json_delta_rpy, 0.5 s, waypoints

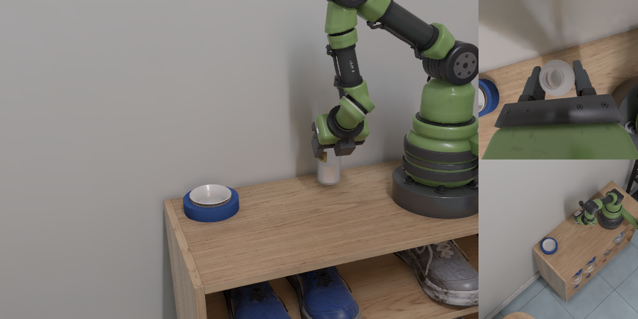R 176 -126 714, -6 -70 -71, -99 10 -1, 48. Camera 624 791 1119, -24 -89 -39, -96 28 -5

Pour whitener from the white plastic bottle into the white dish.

{"arm": {"position": {"x": 121.8, "y": -8.6, "z": 30.7}, "rotation": {"roll": 2.2, "pitch": -31.1, "yaw": -0.9}, "grip": 0.48}}
